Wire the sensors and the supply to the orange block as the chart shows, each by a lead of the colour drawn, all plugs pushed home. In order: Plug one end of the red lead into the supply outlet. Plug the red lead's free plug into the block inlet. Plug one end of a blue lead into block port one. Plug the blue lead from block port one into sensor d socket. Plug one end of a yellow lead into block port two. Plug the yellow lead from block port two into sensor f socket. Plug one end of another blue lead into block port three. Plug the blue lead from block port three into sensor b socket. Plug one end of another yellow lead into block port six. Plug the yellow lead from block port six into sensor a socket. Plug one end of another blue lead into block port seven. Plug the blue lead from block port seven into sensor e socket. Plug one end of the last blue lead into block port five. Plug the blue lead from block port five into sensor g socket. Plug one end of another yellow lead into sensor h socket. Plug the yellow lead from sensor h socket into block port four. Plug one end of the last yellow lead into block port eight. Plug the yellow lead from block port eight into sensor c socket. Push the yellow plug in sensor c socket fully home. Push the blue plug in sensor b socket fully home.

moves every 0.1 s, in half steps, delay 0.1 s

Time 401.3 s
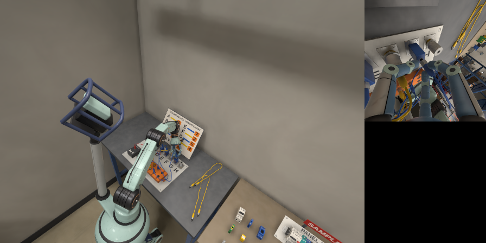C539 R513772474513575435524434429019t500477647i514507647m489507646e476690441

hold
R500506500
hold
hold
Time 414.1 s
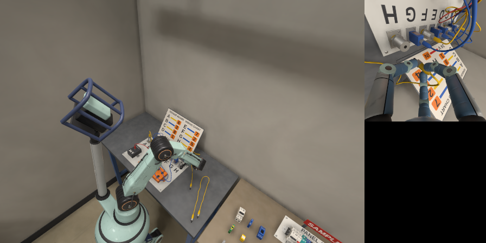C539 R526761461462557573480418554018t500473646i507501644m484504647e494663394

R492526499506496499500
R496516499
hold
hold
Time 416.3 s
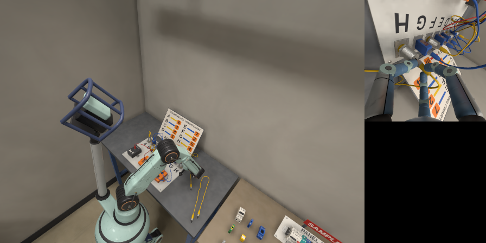C539 R525771459461554575476416549018t500473646i506502644m483505647e499668395

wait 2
R500496500
R500492500500500498500
R498494502503500496500
R498498502503500494500
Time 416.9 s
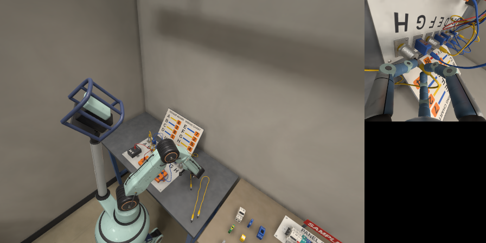C539 R525770459462554575476416548018t500473646i506502644m483505647e499667395

R498500502503500496500
hold
R500504500
R502506500
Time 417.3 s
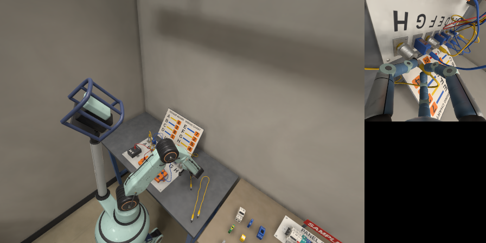C539 R525770459463554576474416547018t500473646i506502644m483505647e498667395

R502506500
R500508500
R500508500
R500508500
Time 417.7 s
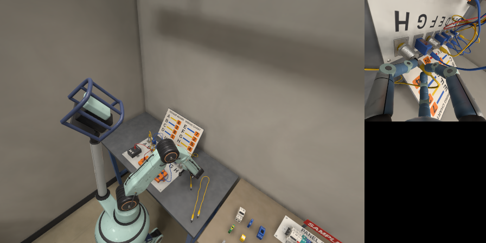C539 R525770459463553576473416547019t500473646i506504644m483506647e499667395

hold
hold
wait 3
R500500502
R498494500
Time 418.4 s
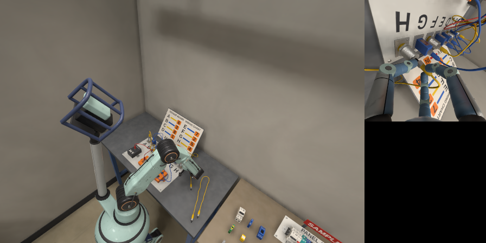C539 R525770459463553576474416547019t500473646i506504644m483507647e499667395

R499494496503500496500
R499496492507500493500
R499500494
R498502498
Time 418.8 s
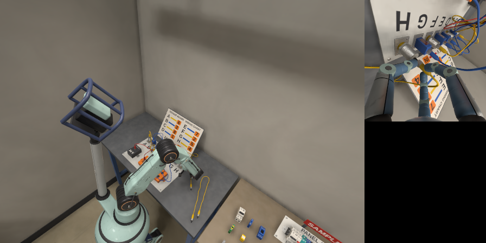C539 R525770458465552578471415544018t500473646i506503644m483505647e498667394

R500504500
R500506500
R500508500
R500508500
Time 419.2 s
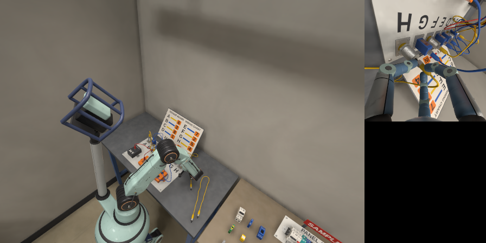C539 R525771458465552578471415544018t500473646i506503644m483506647e499667394

R500506500
R500506500
hold
hold
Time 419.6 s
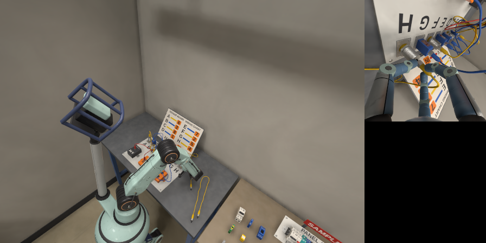C539 R525771458465552578471415544019t500473646i506503644m483506647e499667394

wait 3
R500506502
R500508502
R500510500
R500510500
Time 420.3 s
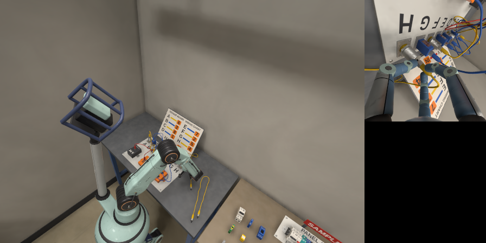C539 R525772458465552578471415544019t500473646i506504644m483506647e500668395

R500510502
hold
hold
hold
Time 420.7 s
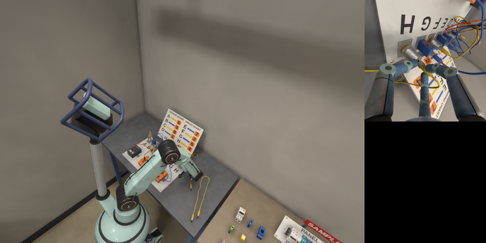C539 R525772458465552578471415543020t500473646i506506644m483508648e500668395

hold
R500500502496500499500i493497496m508497497
R498496502491500496500i499500500m501500500
R495494503470498488500t500498500i502502500m498501500
R495494503447498478500t500495500i504503500m497503500
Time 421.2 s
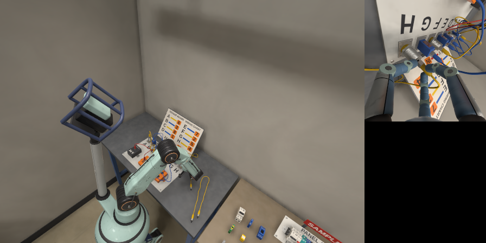C539 R525772458466557574469418549021t500473646i506506644m481508648e496665395

R495492507432500471500t500496500i504503500m497503499
R496492511425500466500t500501500
R496494520423498463500t500505500m498501500
R497498526425500466500
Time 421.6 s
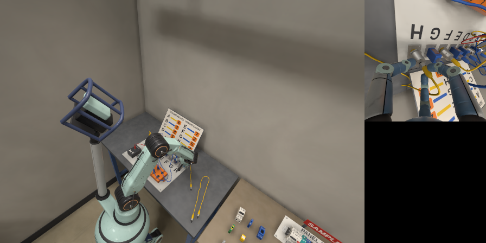C539 R524772459482592536454460580029t500471646i510509644m478511647e480658399

R502500525444502471500t500502500i510504501m497502500
R503500517465500481500i511504501m498503499
R499500506483500491500i510504501m499502499
R500500500494500497500i506502501
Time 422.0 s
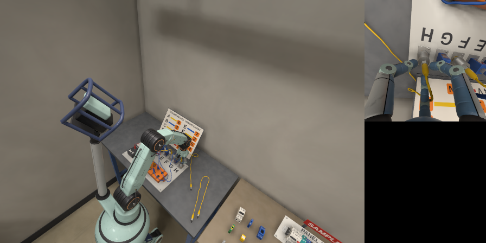C539 R525772462499600503451497587032t500474646i517511645m476512647e478660406

Ri503501501
hold
Rm500501500
hold
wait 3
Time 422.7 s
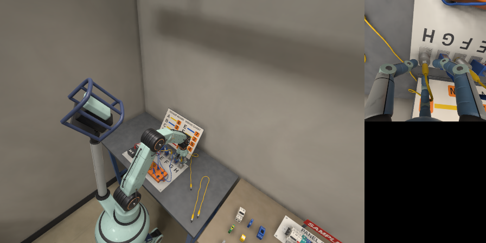C539 R525772462500600500451500587037t500474646i522513646m476513647e478660407

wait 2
R498500498t500504500i496498500m504498500
R499498496m505498500
Rt500504500i496497500m505498500
Rt500504500i496497500m505497500
Rt500504500i496497500m505497500
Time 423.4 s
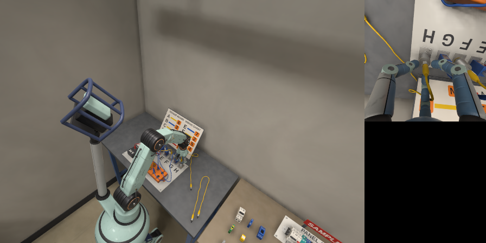C539 R525771461500600500451500587029t500478646i519511646m480512647e478660406

Rt500504500i496498500m505497500
R498502500t500504500i496498500m505497500
Rt500504500i496498500m505497500
R500502500t500504500i496498500m505497500
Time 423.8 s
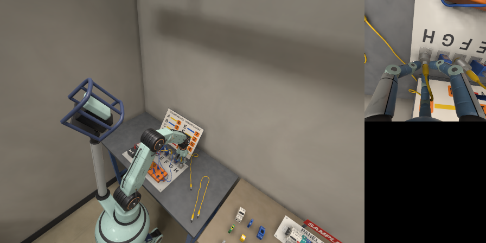C539 R524772461500600500451500587017t500483646i514508647m486508647e478660406

R502504500500500502500t500504500i496497500m501500499
R502506498503500507500t500504500i496497500m500500499
R505508497504500511500t500505498i492496496m509495496
R505512497502500509500t500517490i477487484m525485484
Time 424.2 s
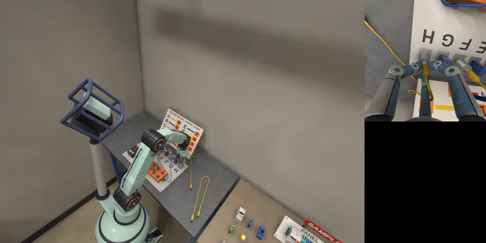C539 R525772461497600501451497587011t500487647i512507648m488507647e479661406

R502516498t500528481i465480468m537479468
R500518500t500531477i462479462m539477461
R500520502t500530478i463479463m539478462
R500520500i463479464
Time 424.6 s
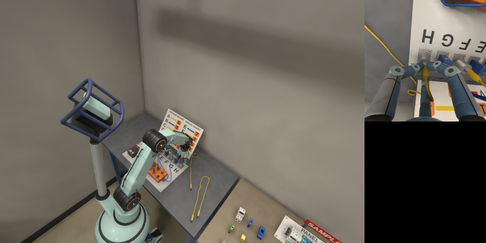C539 R525774461495600503451495587007t500489645i510505646m490506646e481662407

R498516498
R498514498m538477463
hold
hold
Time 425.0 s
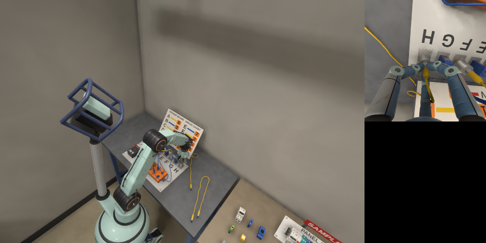C539 R525775461495600503451495587006t500490645i510505646m490507646e481662407

R498510500
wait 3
R500506500t500526482i466481469m535479468
R500502500t500512492i480489485m520487485
Rt500496500i500501498m500499498
R498500498t500490502i508505501m491504501
R500496498t500489502i509506501m490505501
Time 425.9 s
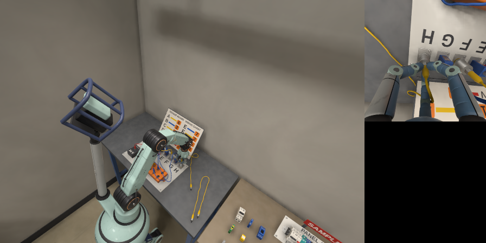C539 R525774461494600502451495587013t500485645i512507645m488507646e481662407

R500490498i508506502m491505501
R500474500t500497501i503502501m496502501
R500456500t500501500m500501500
R500430500m501500500
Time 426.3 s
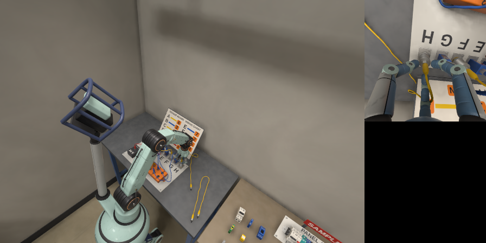C539 R525769461494600502451496587029t500478647i519511647m480511647e479660405

R500404500
R503390496494504499500m501499500
R508394487484508497500
R523434464465518491500
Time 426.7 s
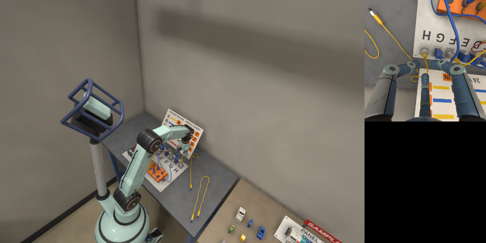C539 R526746459496600497454501589027t500479647i519511647m481511647e474655400

R538474438446526486500
R549502422442530483500
R555514413442530483500
R553534414444528485500
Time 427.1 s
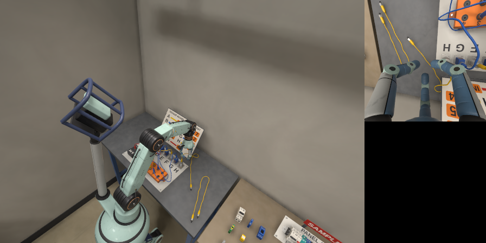C539 R534743445502593464472535589027t500479647i519511647m481510647e477658404

R546556425448526486500
R535582445456522488500
R523602462463516489500
R515608472469514490500
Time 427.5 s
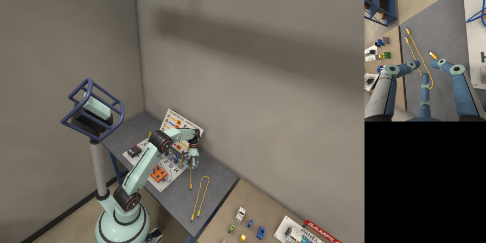C539 R544760429500573431494569573027t500479647i519511647m481510647e490673416

R510600481475512491500
R505582487487506495500
R502560490
R499540492500500500500
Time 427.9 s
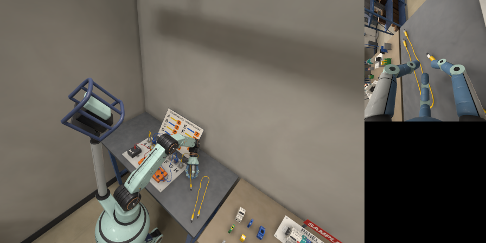C539 R545777425499564423501577564027t500479647i519511647m481510647e497685423

R499528496
R500514498
R500504500
hold
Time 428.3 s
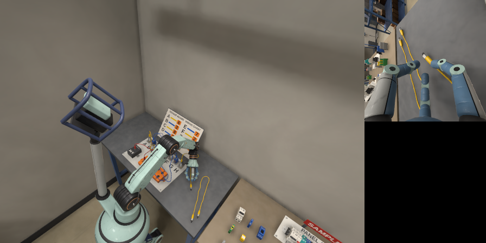C539 R545781425499564423501577564027t500479647i519511647m481510647e498687424

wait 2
R498514477
R496526458
R496528465
R499526484
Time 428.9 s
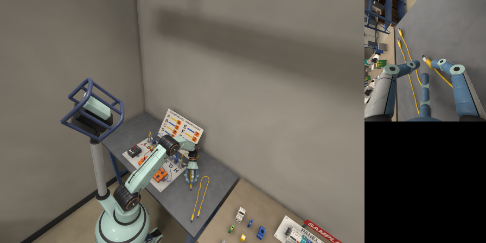C539 R545784420499564423501577564027t500479647i519511647m481510647e499686422

R499524494
R501520494
R501516494
R499512496m500501500
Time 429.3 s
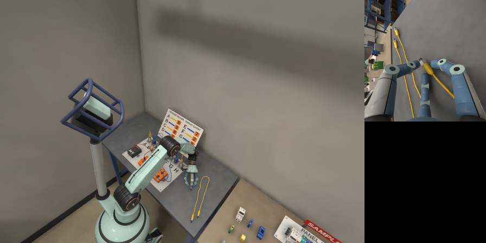C539 R545789418499564423501577564026t500479647i519510647m482510647e500688422

R498510498
Ri500505501m499505501
hold
Ri501507502m499507502
Rt500498500i489498501m511498501
Ri484495495m516496495
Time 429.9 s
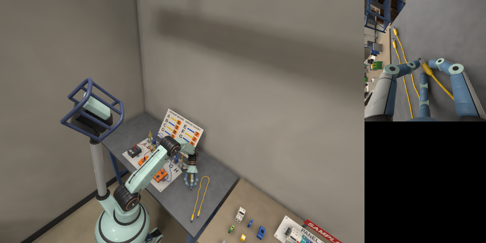C539 R544790417499564424501576564024t500479647i518506645m482506645e501688423

Rt500499500m514496495
Ri490501496m509501497
Rm508503498
hold
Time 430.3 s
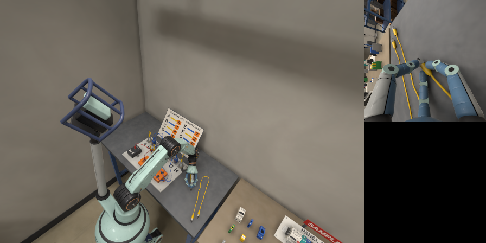C539 R544791417499564423501577564016t500477647i512503645m487503645e501689423

Ri491502497
Rm508503498
hold
Rm507504498
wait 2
R500492500
R500478500
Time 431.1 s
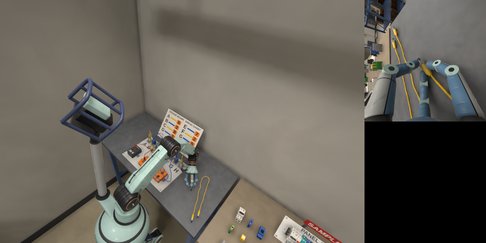C539 R544790417499564423501577564017t500477647i512504646m486506646e500688422

R500460502
R501442506502500500500m508499497
R501420514511496504500
R502400523524490511500
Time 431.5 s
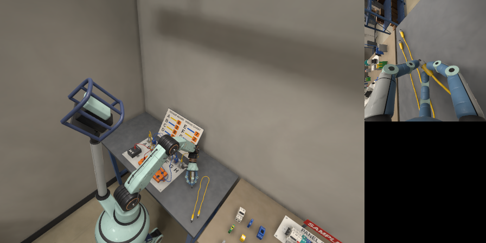C539 R545777419499567426499574567018t500477647i511505646m486508647e496680419

R496394530534484514500
R489402535541482518500m509498496
R474422540547480521500i492500497
R456442541551478522500
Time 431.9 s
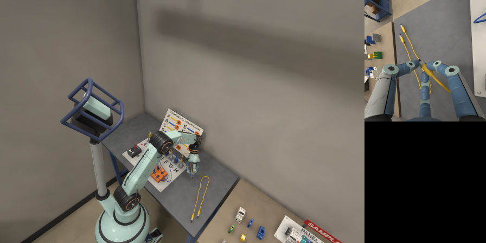C539 R543759426498584445483553583018t500477647i511505646m486508647e489667410

R438464539554476524500
R426482537554476524500
R417494531554478524500
R412500524553478524500
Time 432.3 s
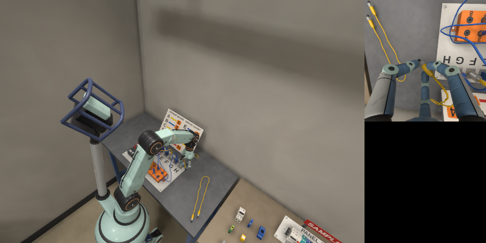C539 R526752436487598486458508591018t500477647i511505646m486507647e474653395

R407506519553478522500
R406514513553478522500
R412524504551478524500
R420536495551478524500
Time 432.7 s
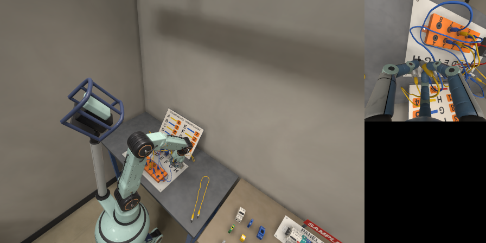C539 R505755440471594519445467577018t500477647i511505646m486507647e465648386

R425548488549480523500
R436554484543482520500
R454554487534486514500
R469548490524490511500
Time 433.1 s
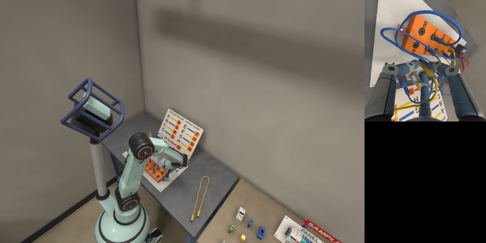C539 R491765438454578542443438554018t500477647i511506646m486507647e470650386

R483538493513494506500
R492528497
R496514497
R498504500
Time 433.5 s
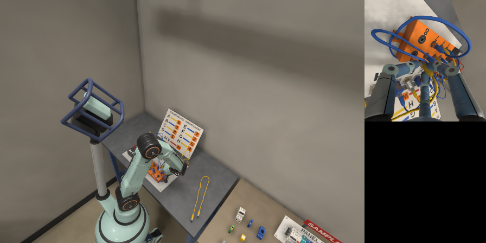C539 R489771437450574545444433548018t500477647i511506646m486507647e476652389

hold
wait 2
R503504496500500498500
R503510492499500496500
R502512490499500494500
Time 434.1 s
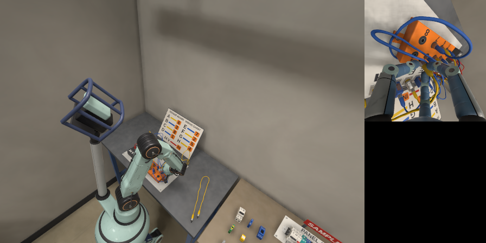C539 R489772437451575545443434548018t500477647i511506646m486507647e476652389

R501510492499500494500
R501510496
R500510498
R500508502
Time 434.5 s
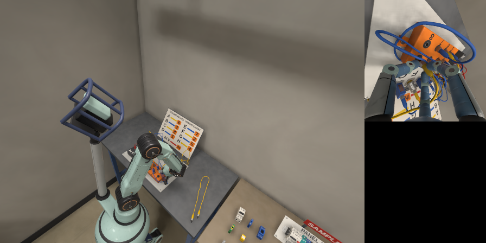C539 R489775435454577545441436549018t500477647i511506646m486507647e477653389

R499506504
R499506506
R499506504
R500506502
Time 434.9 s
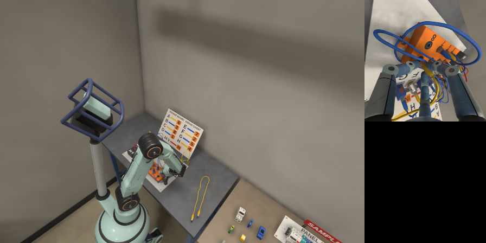C539 R489776436454577544441436549018t500477647i511506646m486507647e478653390

R500506500
hold
hold
hold
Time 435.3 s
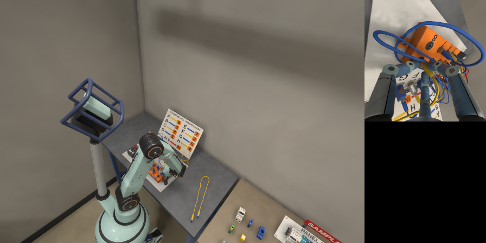C539 R489777436453577545441436549018t500477647i511507646m486508647e478654390

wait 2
R500504498
R500508498
R500510498
R500510498
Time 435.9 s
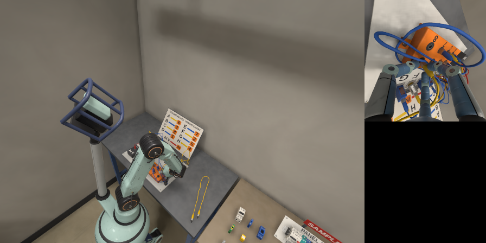C539 R489777436453576545441436549019t500477647i511508646m486508647e479654390

hold
R498506500
hold
hold
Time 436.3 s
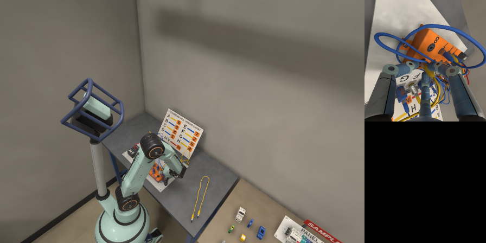C539 R489778436453576545441436549019t500477647i511508646m486509647e479654391

hold
R500502500498500498500t500499500i511504501m493503500
R498498502495500495500i513505501m492504500
R496496501483498485500i514505500m491504500
R495494503473498473500i505502500m496502500
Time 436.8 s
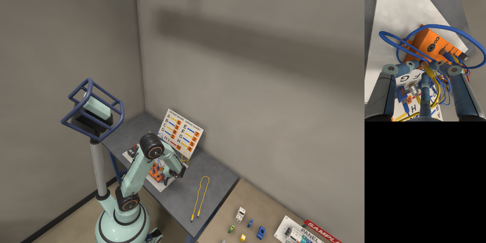C539 R489778436456579542439439551030t500477647i519511647m481511646e475652390

R493494505464500463500i499500500m501500500
R491494506457500457500m502499500
R490494510457500457500t500505498i495497498m506497498
R489496514463500461500t500511496i489493495m512493495
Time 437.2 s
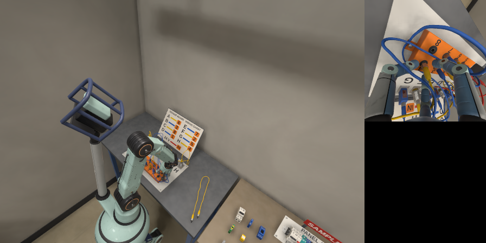C539 R488777436481597517426475562032t500476647i521512647m479512647e462648387

R492498513475500471500t500512496i488493494m514492494
R495500507487502483500t500506498i493496497m508496496
R498500502493502493500t500501501i500500501m504499499
Rt500498502i502502502m502501500
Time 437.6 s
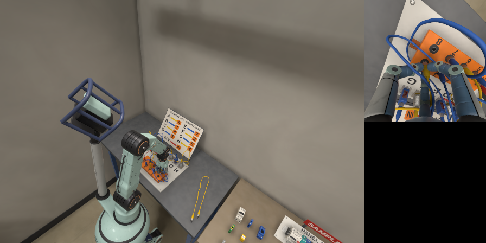C539 R487777438499600502424498565011t500488643i512506642m486506644e460648388

Rt500497502i503503503m500502501
Rt500498501
Rt500499501
Rt500499501i502501501
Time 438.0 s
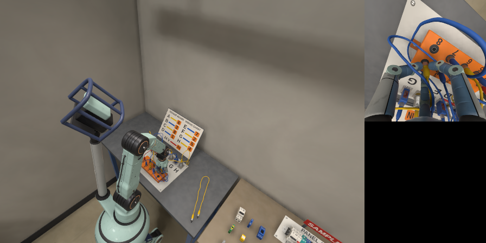C539 R487777438500600501424500565017t500485645i515509645m484507645e460648388

Rm500501501
hold
Rt500501500i499499500m503500500
R499500504t500507497i492495496m510496495
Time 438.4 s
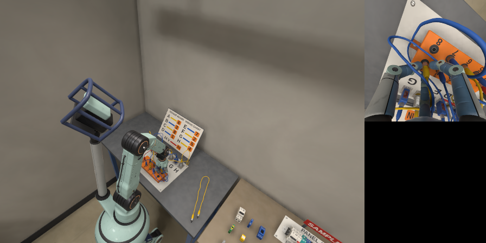C539 R487777438500600500424500565019t500484646i516509646m483508646e460648388

R501500508t500513494i485491492m517492491
Rt500514493i483491490m519491489
Rt500513493i483491490m520490488
Rt500516491i480489486m523488484
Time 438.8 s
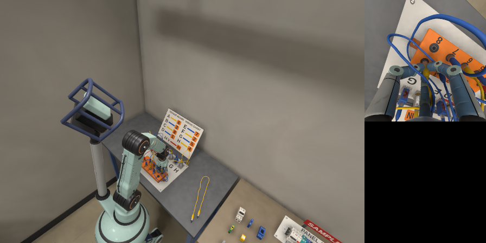C539 R487777439500600500424500565008t500490644i511505643m487505645e460648389

R500500502t500519489i476487483m527486480
Rt500522486i473486479m530485476
Rt500524484i470484475m533483472
R500502502t500526481i468483471m536482468
R498502500502500500500
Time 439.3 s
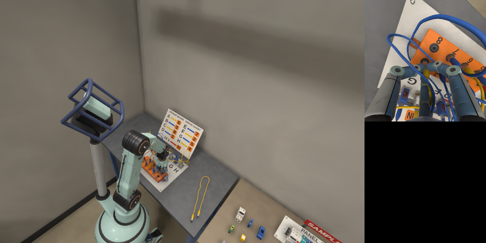C539 R487777439500600500424500565006t500491643i510505643m488505645e460648389

R501504494517500507500
R502504488530500512500
R504506491523500508500
R503508496510500502500
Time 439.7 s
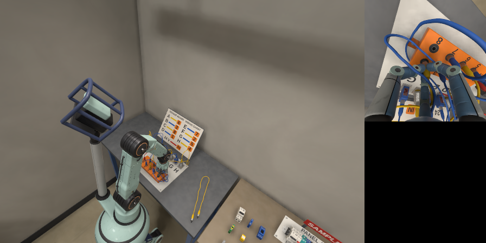C539 R488777438494599515425486564006t500492643i510505643m488506645e459647385

R500512498
R498516498
R498520500
R499520504
